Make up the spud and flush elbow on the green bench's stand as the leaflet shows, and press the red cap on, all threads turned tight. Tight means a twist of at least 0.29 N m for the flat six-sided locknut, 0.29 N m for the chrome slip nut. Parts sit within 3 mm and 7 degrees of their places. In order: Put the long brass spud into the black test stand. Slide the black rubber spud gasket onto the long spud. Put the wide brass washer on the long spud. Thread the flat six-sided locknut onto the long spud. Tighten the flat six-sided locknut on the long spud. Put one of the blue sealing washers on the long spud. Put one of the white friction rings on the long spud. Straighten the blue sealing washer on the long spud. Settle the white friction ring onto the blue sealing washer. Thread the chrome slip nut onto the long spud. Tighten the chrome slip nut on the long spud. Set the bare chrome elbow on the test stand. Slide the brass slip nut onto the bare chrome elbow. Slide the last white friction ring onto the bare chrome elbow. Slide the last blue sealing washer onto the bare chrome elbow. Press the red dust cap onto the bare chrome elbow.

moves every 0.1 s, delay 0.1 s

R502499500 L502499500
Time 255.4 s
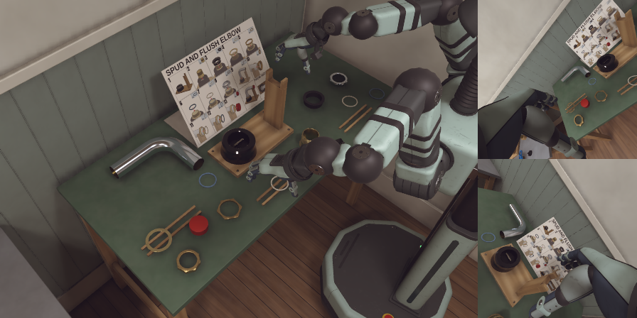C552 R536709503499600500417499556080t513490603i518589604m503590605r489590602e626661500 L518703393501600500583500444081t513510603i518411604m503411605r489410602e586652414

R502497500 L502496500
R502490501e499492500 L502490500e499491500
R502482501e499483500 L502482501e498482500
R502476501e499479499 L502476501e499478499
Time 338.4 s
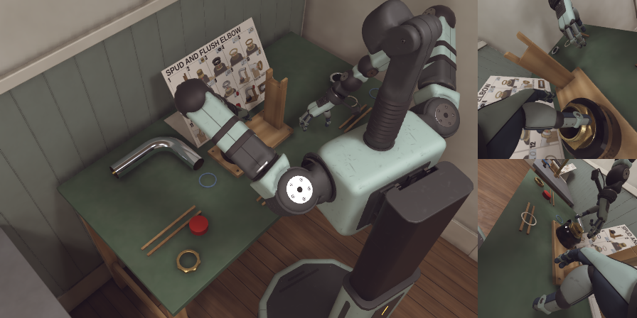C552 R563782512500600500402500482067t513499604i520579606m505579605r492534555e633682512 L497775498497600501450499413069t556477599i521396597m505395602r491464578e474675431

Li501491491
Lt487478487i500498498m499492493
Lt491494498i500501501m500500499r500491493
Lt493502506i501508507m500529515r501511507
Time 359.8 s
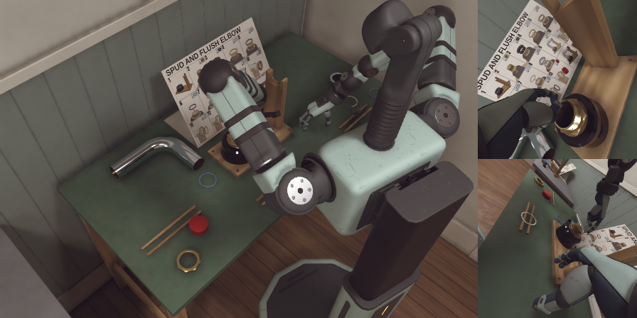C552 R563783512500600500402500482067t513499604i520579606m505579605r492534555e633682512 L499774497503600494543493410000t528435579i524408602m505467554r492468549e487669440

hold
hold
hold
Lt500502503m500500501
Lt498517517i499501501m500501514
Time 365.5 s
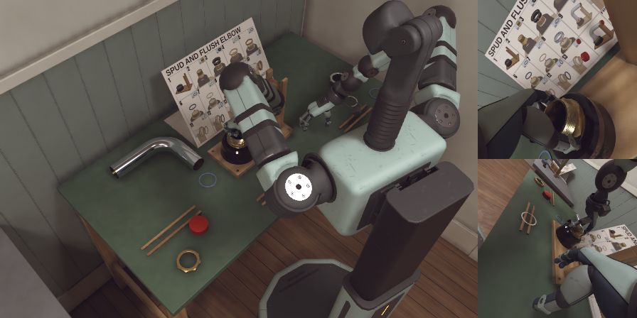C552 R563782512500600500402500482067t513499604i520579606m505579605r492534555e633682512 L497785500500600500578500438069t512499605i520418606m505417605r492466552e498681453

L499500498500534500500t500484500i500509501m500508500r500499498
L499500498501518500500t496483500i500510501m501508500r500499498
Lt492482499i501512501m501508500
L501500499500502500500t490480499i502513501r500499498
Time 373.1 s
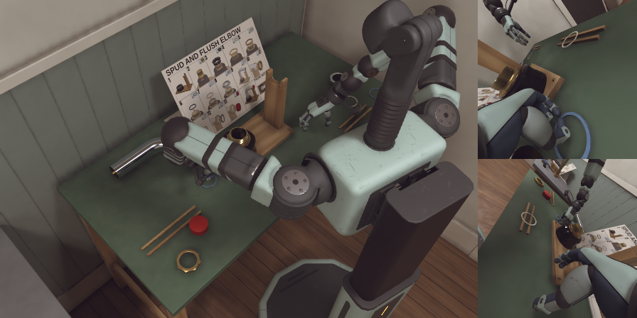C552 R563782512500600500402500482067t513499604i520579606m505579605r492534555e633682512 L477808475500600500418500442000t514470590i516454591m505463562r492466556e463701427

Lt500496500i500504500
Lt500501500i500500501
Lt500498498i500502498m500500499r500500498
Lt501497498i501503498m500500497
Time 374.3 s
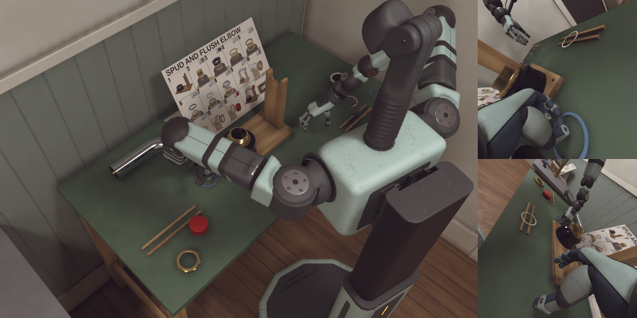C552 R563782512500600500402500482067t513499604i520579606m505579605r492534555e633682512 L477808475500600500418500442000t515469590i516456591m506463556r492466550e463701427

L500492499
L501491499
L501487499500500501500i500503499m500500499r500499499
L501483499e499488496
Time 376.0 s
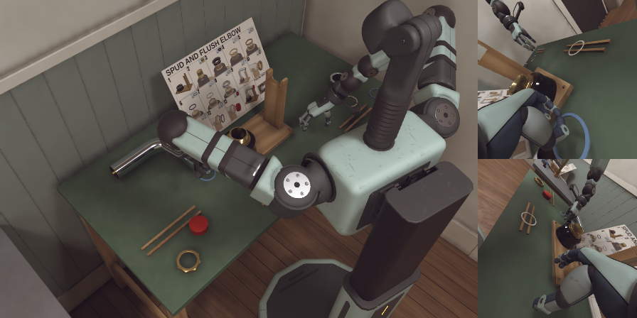C552 R563782512500600500402500482067t513499604i520579606m505579605r492534555e633682512 L477798475499600500418499442000t515469590i516456591m506463554r492464548e463692424

hold
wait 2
L503492501
L505483503500500499500
L508473505
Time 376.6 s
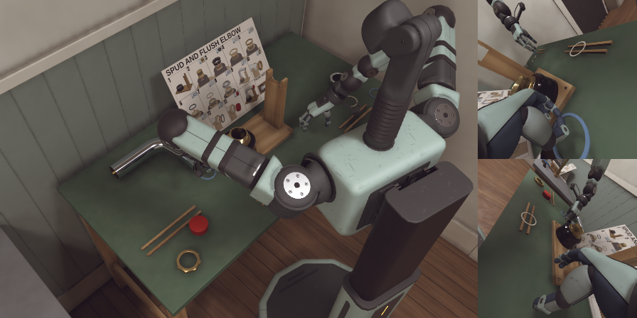C552 R562782512500600500402500482067t513499604i520579606m505579605r492534555e633682512 L478795476500600500418500442000t515469590i516456591m506463554r492464548e463689424

L511465507499500499500
L515460510
L518459514499500499500
L524467519
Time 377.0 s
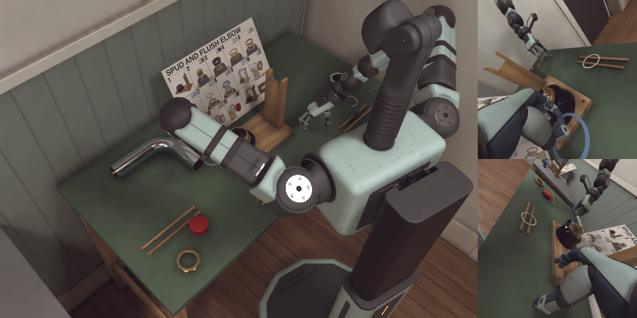C552 R563782512500600500402500482067t513499604i520579606m505579605r492534555e633682512 L483781479501600499419500442000t515469590i516456591m506463554r492464548e465681422

L530476526498499500500
L533486531497499501500
L532493533
L526504532499500499500
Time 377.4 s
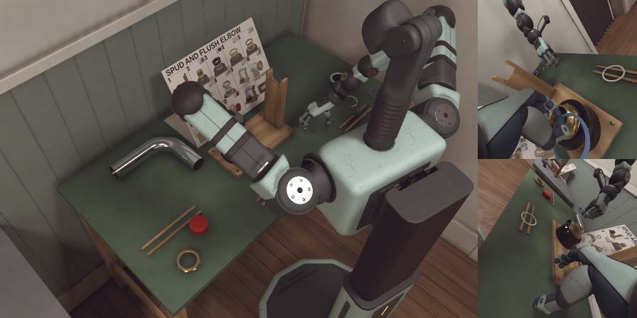C552 R563782512500600500402500482067t513499604i520579606m505579605r492534555e633682512 L495772492500600496419498441000t515469590i516456591m506463554r492464548e472674429

L519512529499501498500
L512513521
L507510514500500499500
L503505506
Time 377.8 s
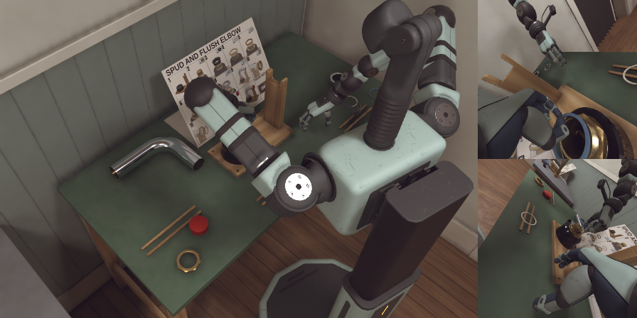C552 R563783512500600500402500482067t513499604i520579606m505579605r492534555e633682512 L503777504502600494418498442000t515469590i516456591m506463554r492464548e478682440

hold
L500499498
hold
hold
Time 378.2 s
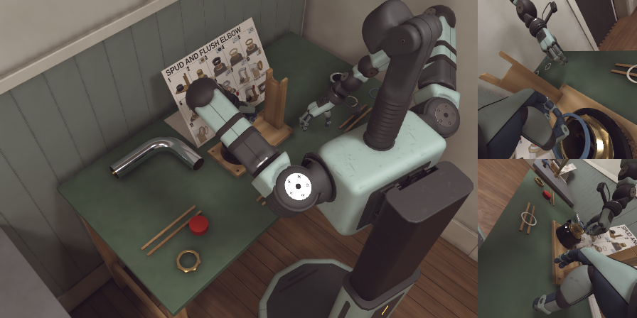C552 R563782512500600500402500482067t513499604i520579606m505579605r492534555e633682512 L503777504503600494419499442000t515469590i516456591m506463554r492464548e479683441

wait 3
Li501504498
hold
hold
L499504497500500501500
L498509497499500501500
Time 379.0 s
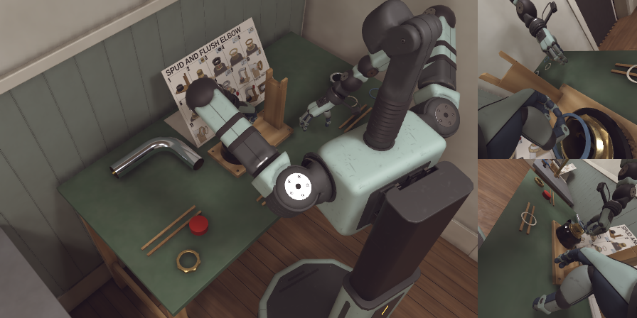C552 R563782512500600500402500482067t513499604i520579606m505579605r492534555e633682512 L503777504502600494419499442000t515469590i516456591m506463554r492464548e479683441

L499509497
L500506498
hold
hold
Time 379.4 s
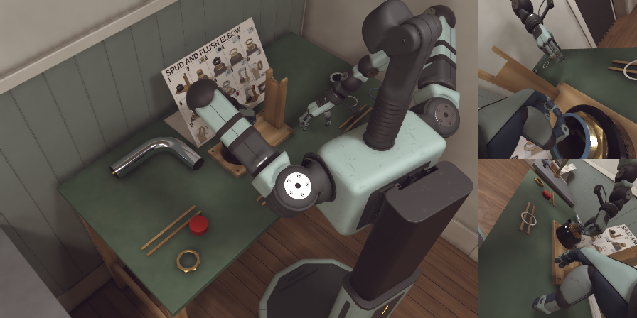C552 R563782512500600500402500482067t513499604i520579606m505579605r492534555e633682512 L502781504502600493419497442000t515469590i516456591m506463554r492464548e479685442

hold
Lt500498499i500502499
Lt501500500i500501500
Lt500501500i500499500
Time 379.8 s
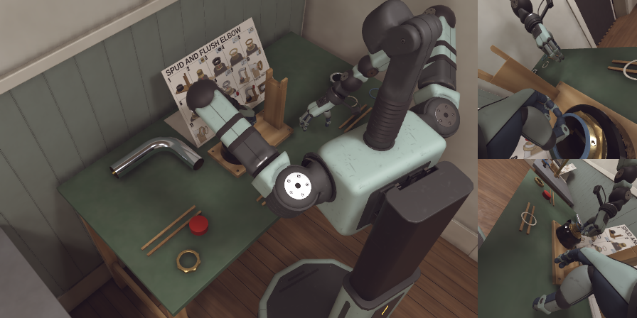C552 R563782512500600500402500482067t513499604i520579606m505579605r492534555e633682512 L502781503502600493419497442000t515469590i516456591m506463554r492464548e479685442

Lt500501500
Lt500502500i500498500
Li500498500
Lt500505500i499493500m500500503r500501503
Li499493500m500500505r500501504
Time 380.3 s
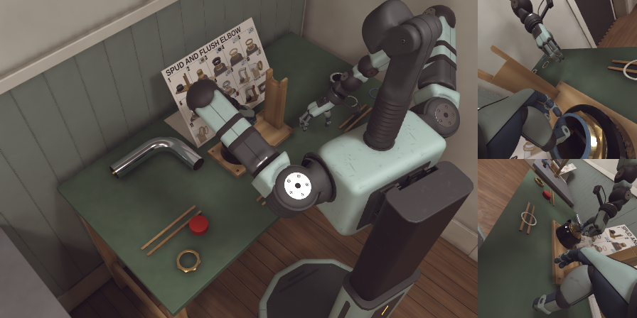C552 R563782512500600500402500482067t513499604i520579606m505579605r492534555e633682512 L502781503502600493419497442000t515471590i516454591m506463554r492464548e479685442

Lt500502500m500501506r500501505
Lm500500505r500501504
L500496499
L500491499r500500502
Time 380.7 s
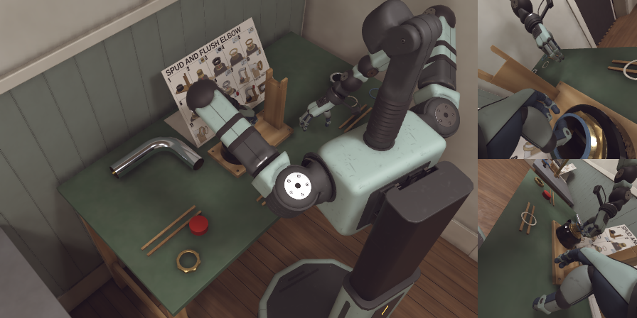C552 R563782512500600500402500482067t513499604i520579606m505579605r492534555e633682512 L502781504502600493419497442006t515474590i515447591m506463561r492466554e479684442

L500487499m500500501e499494496
L501484499e499493496
L500487499e500494497
L500493498e500498499
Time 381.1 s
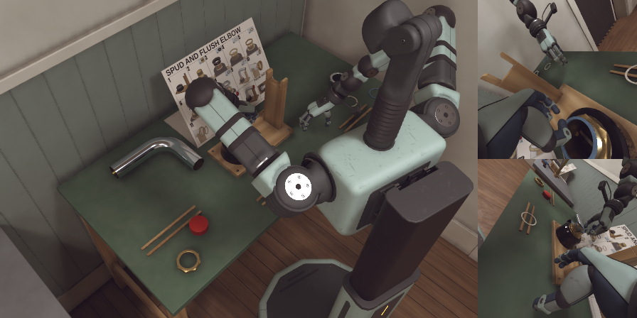C552 R563782512500600500402500482067t513499604i520579606m505579605r492534555e633682512 L503775504502600493419497442006t515474590i515447591m506463562r492466555e478681440

Le500501500
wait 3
Ri500501500m500499500
Rt499498500i498503500m500488498
Rt500494500i496506500m499467485
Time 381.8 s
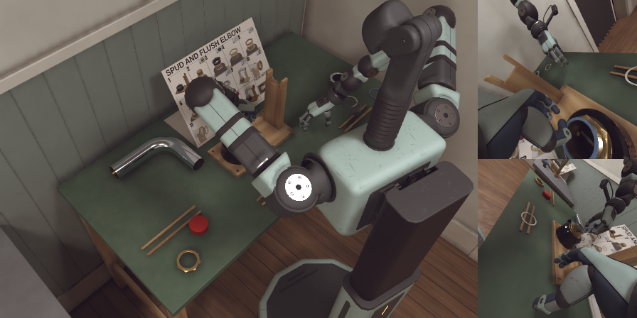C552 R563782512500600500402500482067t513499604i520580606m505579605r492534555e633682512 L503774503502600493419497442006t515474590i515447591m506463562r492466555e478681440

Rt500492499i494508498m500462469
Rt500493499i495506498m501474464
Rm501488476
hold
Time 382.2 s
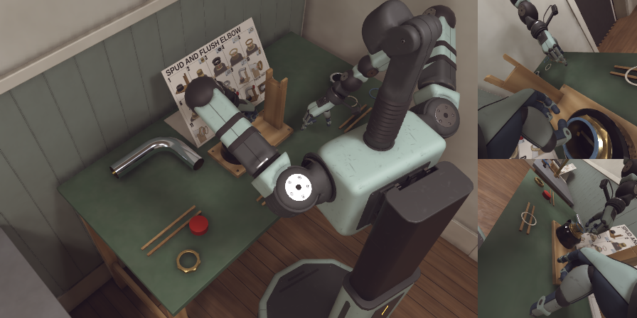C552 R563782512500600500402500482059t512490604i514586605m505539571r492534555e633682512 L503775503502600493419497442006t515474590i515447591m506463562r492466555e478681440

Rm500499494
hold
R497500496500501500500t500503501i499496501m500500497
R492502490500504500500t500506501i499493497
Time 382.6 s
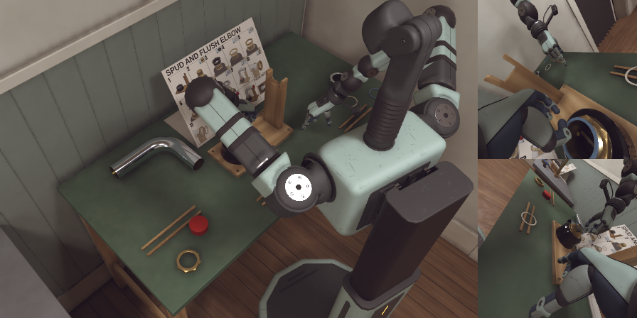C552 R563782512500600500402500482059t512490603i513586605m505537563r492534555e633682512 L503775503502600493419497442006t515474590i515447591m506463562r492466555e478681440

R485505481500507500500t500509499i500490492
R477507472500509500500t500510495i500491489
R472509466500511500500t500511489i500493488e469512507
R469510464500512500500t500511488i500492493
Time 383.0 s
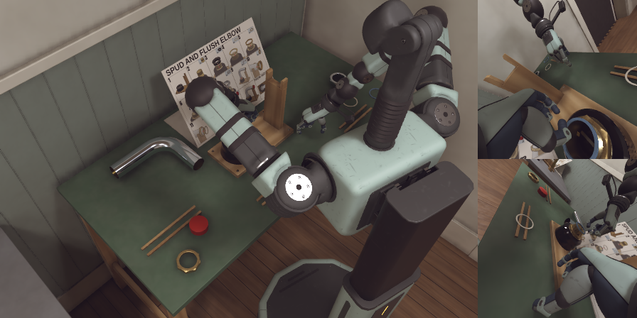C552 R556785505500600500400500492043t513499603i513573598m505536562r492534555e626683513 L503775503502600493419497442006t515474590i515447591m506463562r492466555e478681440

R468510463500513500500t500510491i501491497
R468510462500513500500t501510495i502490499
R468511462500513500500t501510498i501490500 L500499499
R468511463500513500500t501510500i500495500
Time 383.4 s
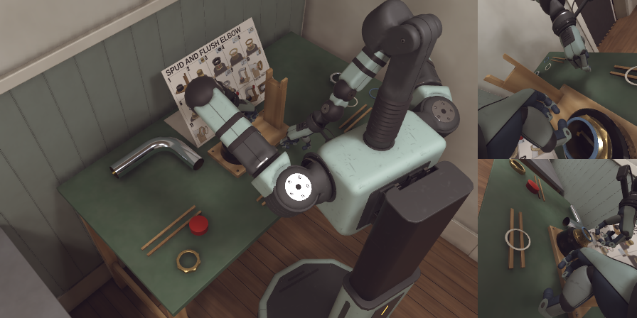C552 R540790487500600500401500513022t513514591i514561592m505536562r492534555e600690513 L502775503502600493419497442006t515474590i515447591m506463562r492466555e478681440

R470510465501512500500t501509500i500495500e442516480
R472509467501512500500i501496500
R477507472500510500500t500500499i500497499
R484505480500507501500t500500498i502492497m500500498r500500499
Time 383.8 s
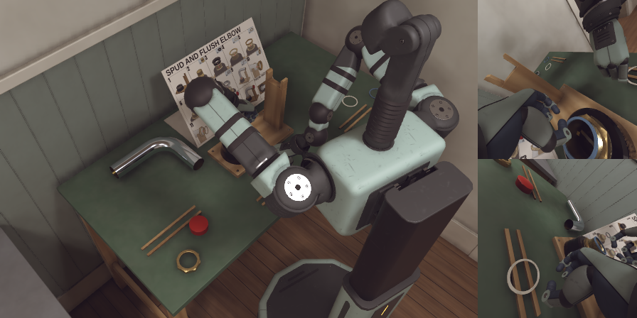C552 R527795472500600500405500530009t514524591i515555592m505536562r492534555e577696503 L502775503502600493419497442006t515474590i515447591m506463562r492466555e478681440

R491503488500504501500t500497500i500499500m500501500r500500501
R497500496500502500500t501502501m500500501
R501499499t501504499i500498499m501500500r500501500
Rt500501500i500501500m500500501
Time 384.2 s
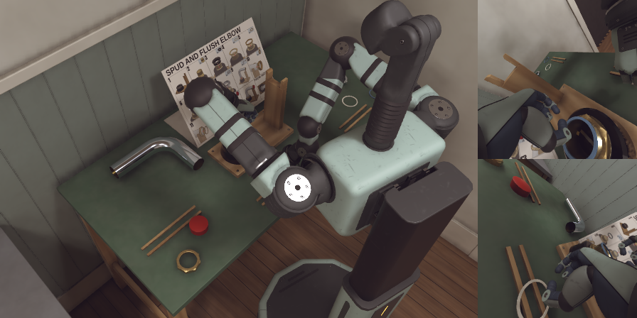C552 R523796468500600500406500535009t514523590i515553591m505537562r492533556e572698500 L502774503502600493419498442006t515474590i515447591m506463562r492466555e478681440

Rt500501500i499500500
Ri499503501
Rr500499501
hold
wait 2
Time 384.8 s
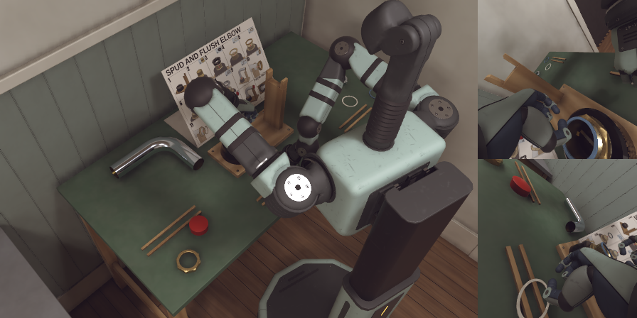C552 R523796468500600500407500536007t515525590i515554591m505537563r492533556e572698500 L502775503502600493419498442006t515474590i515447591m506463562r492466555e478681440

hold
R502500500
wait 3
R502506502
R502513504
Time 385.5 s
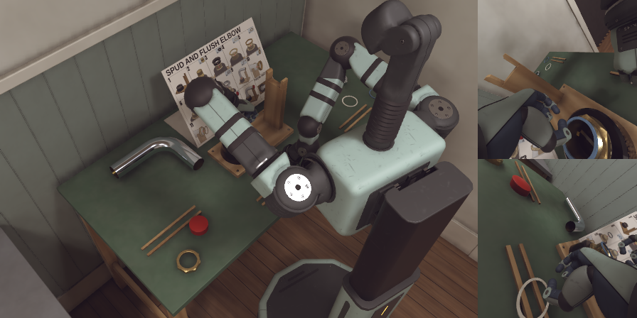C552 R524796469500600500406500535007t515525590i515554591m505537563r492533556e573699501 L502775503502600493419498442006t515474590i515447591m506463562r492466555e478681440

R502515503
R502513502500499500500
R502512500
R501509499
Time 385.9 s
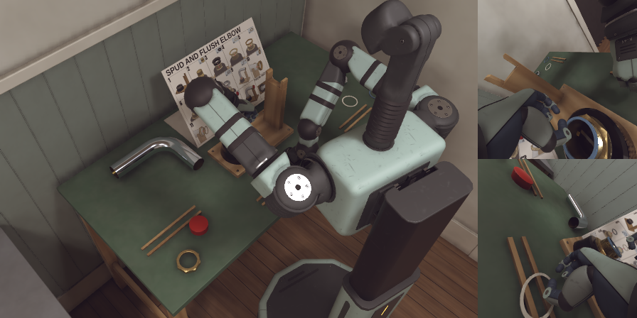C552 R524803470500600500406500535007t515525590i515554591m505537563r492533556e573703501 L502775503502600493419498442006t515474590i515447591m506463562r492466555e478681440

R501505499
hold
hold
hold
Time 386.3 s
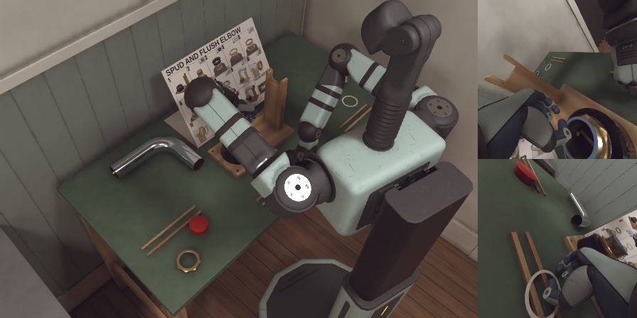C552 R524805470500600500406500535007t515525590i515554591m505537563r492533556e573704501 L502775503502600493419498442006t515474590i515447591m506463562r492466555e478681440

R497500500
R494502502
R493505502
R492506503
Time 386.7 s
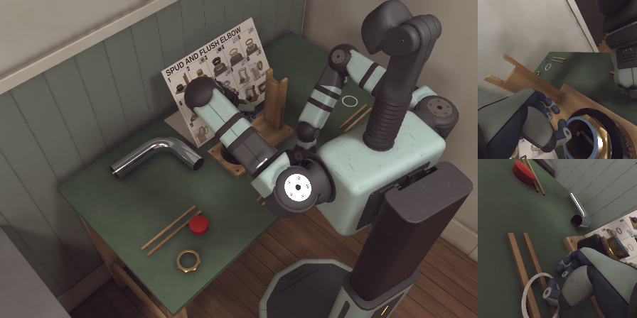C552 R522806471500600500406500535007t515525590i515554591m505537563r492533556e572705501 L502774503502600493419498442006t515474590i515447591m506463562r492466555e478681440

R490505503
R487504504t500499501
R486503505
R486501505
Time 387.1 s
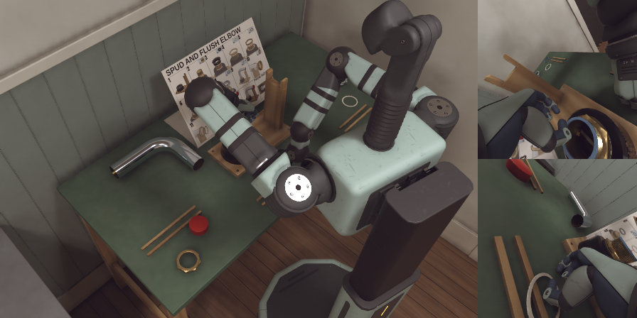C552 R516807473500600500406500535007t514525590i515553591m505537563r492533556e571706499 L502775503502600493419497442006t515474590i515447591m506463562r492466555e478681440

R486501505i500501501e498505499
R488501504
R493501503
Ri499501502
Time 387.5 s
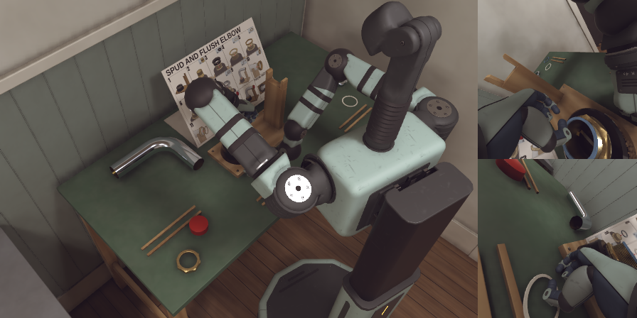C552 R512807475500600500406500535008t514524590i515553591m505537563r492533556e570707499 L502774503502600493419497442006t515474590i515447591m506463562r492466555e478681439

Rt500501501
Ri499502502
Ri499501501
Rt500504500i500497501
Rt500504500i500496501
Ri500495501
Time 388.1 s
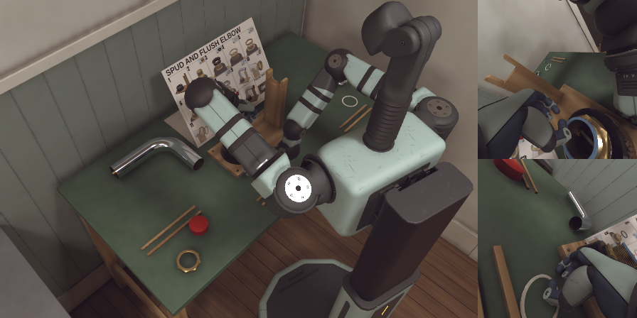C552 R511807475500600500406500535005t514527591i515552591m505537563r492533556e570707499 L502774503502600493419498442006t515474590i515447591m506463562r492466555e478681439

Rt500503500i500495500
Ri500495500
Rt500503500i500495500
Rt500503500
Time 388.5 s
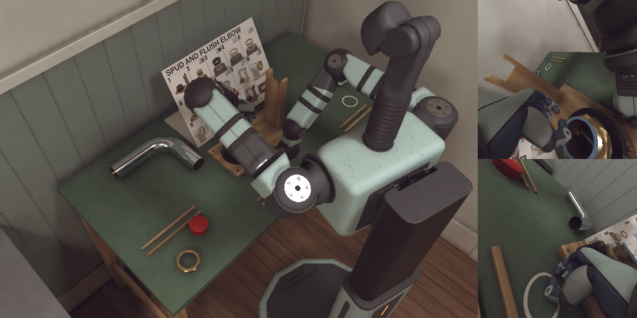C552 R511807475500600500406500535000t514530591i516547591m505537563r492533556e570707499 L502775503502600493419498442006t515474590i515447591m506463562r492466555e478681439

Rt500504500i500497500
Rt500499500i500500501
Rt501502499i501498499m500500499r500500499
R502502499t501503498i501496498m500500497r500500497
hold
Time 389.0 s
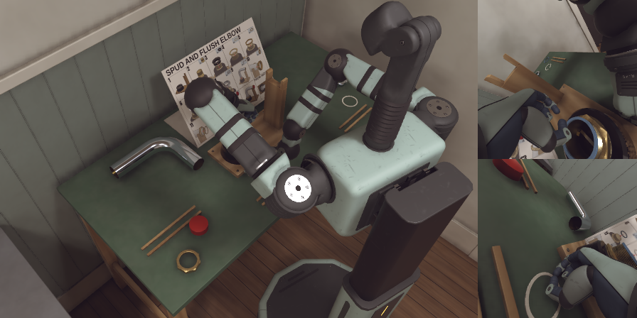C552 R511807475500600500406500535000t514531591i516544591m505537563r492533556e570707499 L502774503502600493419498442006t515474590i515447591m506463562r492466555e478681439

Rt500504498m500500497r500500497
Rm500500497r500500498
Rr500500498
hold
Rm500500497r500500498
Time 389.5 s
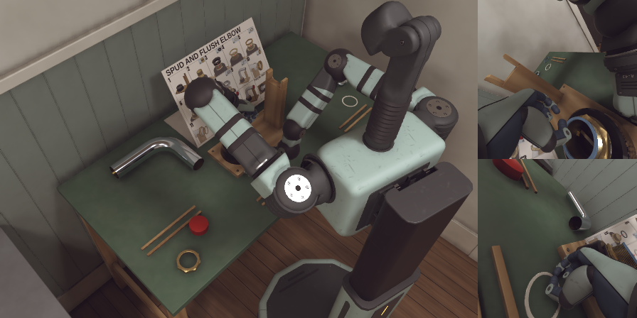C552 R511807475500600500406500535000t515531590i516544591m505537558r492534551e570707499 L502775503502600493419498442006t515474590i515447591m506463562r492466555e478681439

R502500498
R502497498
R502494499m500501499r500501499
R501492500
R501489500
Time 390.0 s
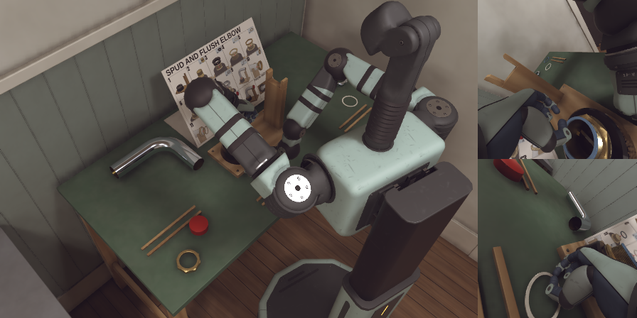C552 R511806475500600500406500535000t515531590i516544592m505537555r492534550e570706499 L502775503502600493419498442006t515474590i515447591m506463562r492466555e478681439

R501484500
R501483499r500501499
R501484499
R502490500
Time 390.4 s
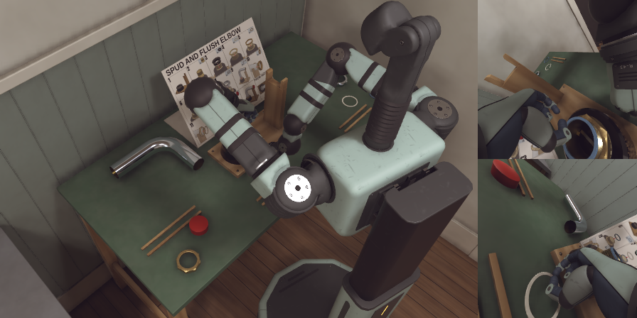C552 R511800475500600500406500535000t515531590i516544592m505538555r492535549e570701499 L502774503502600493419498442006t515474590i515447591m506463562r492466555e478681439

hold
R501499499
hold
hold
R501493499 L501492499
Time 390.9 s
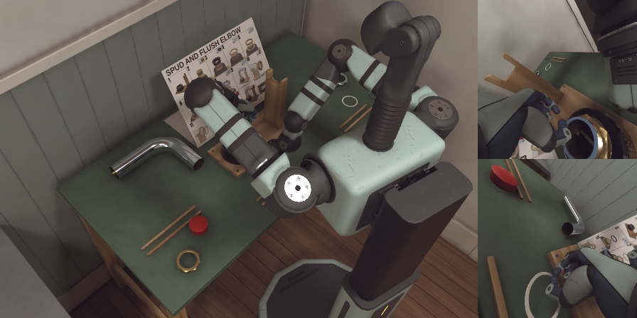C552 R511798475500600500406500535000t514531590i516544592m505538555r492535548e571699499 L502775503502600493419498442006t515474590i515447591m506463562r492466555e478681439

R501485498 L501484499
R502475497 L501481499
R502469496 L502484499
R500468499e507479501 L501490500
